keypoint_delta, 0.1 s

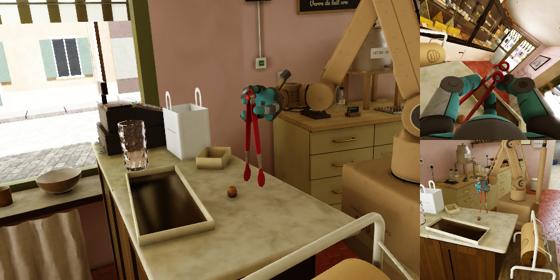R 99 156 903, -69 2 -73, -72 -12 68, 27, tips 0 -28 119, 19 11 116, -19 11 117. Camera 410, -2 26 97, 100 7 0

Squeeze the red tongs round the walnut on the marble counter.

R499500498488499510510502489t500507497i497498498m503498498
